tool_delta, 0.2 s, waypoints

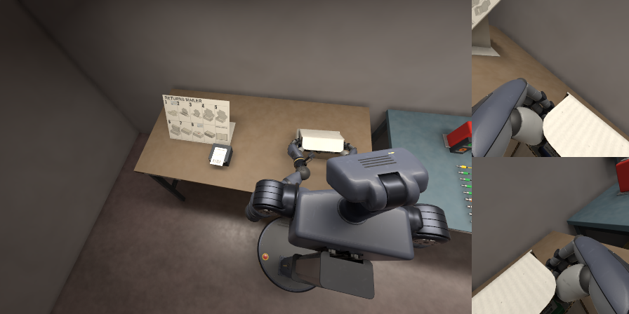R 476 1066 589, -29 41 87, 92 -12 36, 3, tips 13 36 124, 20 56 126, 3 51 126, -13 54 120, -28 50 110. L 264 1064 620, 54 41 74, 77 12 -63, 3, tips 14 -36 124, 20 -58 126, 3 -51 125, -12 -55 120, -26 -49 110. Base. Camera 2022, -9 89 45, 99 10 0

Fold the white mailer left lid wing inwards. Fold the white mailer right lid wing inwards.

R498498503502499500497t500502499i500498499m500499499r500500500 L498505504498500500497t500485495i500515495m501506497r500499500l497500500 B500500500
